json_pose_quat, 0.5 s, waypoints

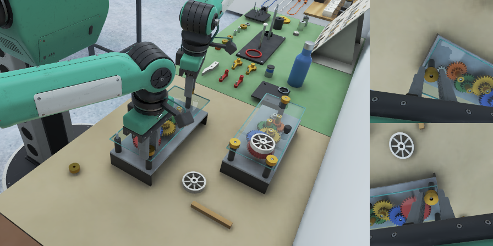R 561 -184 110, 0 0 -100, 0 -100 0, 24. L 513 70 109, 0 0 -100, 30 -96 0, 24. Base. Camera 843 -570 605, -35 67 -65, 85 52 9
{"right": {"position": [0.561, -0.184, 0.110], "rotation": [0.001, 1.000, 0.001, 0.000], "gripper": 0.024}, "left": {"position": [0.513, 0.070, 0.109], "rotation": [0.000, 0.989, 0.149, -0.002], "gripper": 0.024}, "base": [0.000, 0.000, 0.000]}

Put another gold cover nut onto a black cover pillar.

{"right": {"position": [0.561, -0.184, 0.109], "rotation": [0.003, 0.866, -0.500, -0.001], "gripper": 0.000}, "left": {"position": [0.513, 0.070, 0.108], "rotation": [0.000, 0.927, -0.375, 0.000], "gripper": 0.000}, "base": [0.000, 0.000, 0.001]}
